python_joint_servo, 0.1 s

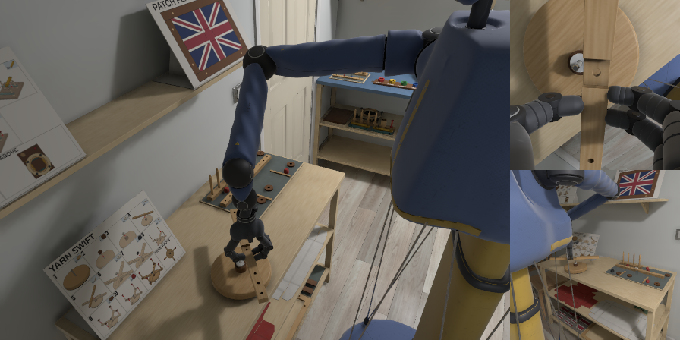R joints 86 1 -116 99 -65 -8 -24, 588 166 125, 0 0 -100, -86 -51 0, 24, tips 0 -24 158, 15 22 160, -15 22 160. Torso joints 940. Base. Camera 282 994 1112, 25 -78 -58, -96 -28 -4
arm.servo_j([1.502, 0.022, -2.026, 1.728, -1.133, -0.138, -0.418])
arm.gripper.move(0.024)
arm.move_thumb(0.000, -0.024, 0.158)
arm.move_index(0.015, 0.022, 0.160)
arm.move_middle(-0.015, 0.022, 0.160)
torso.move(0.940)
base.move(0.000, 0.000, 0.000)

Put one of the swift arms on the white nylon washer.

arm.servo_j([1.507, -0.001, -2.031, 1.702, -1.146, -0.134, -0.425])
arm.gripper.move(0.009)
arm.move_thumb(0.000, -0.010, 0.151)
arm.move_index(0.015, 0.009, 0.153)
arm.move_middle(-0.015, 0.009, 0.154)
base.move(0.000, 0.000, 0.001)
